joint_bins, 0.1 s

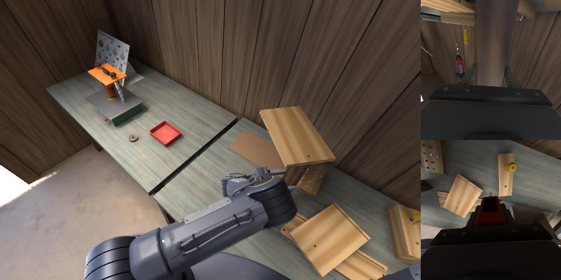R joints 31 25 -18 69 -6 72 -37, 393 -588 322, 0 1 -100, -15 -99 -1, 42. L joints -55 99 -46 93 -17 -95 -147, 482 -199 164, 34 -94 0, 94 34 1, 60. Torso joints 590. Base. Head 12 49. Camera 49 13 840, 64 14 -76, 21 -98 0

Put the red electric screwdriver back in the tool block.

138 138 129 119 133 126 120 74 128 128 128 128 128 128 128 115 128 128 128 128 128 128
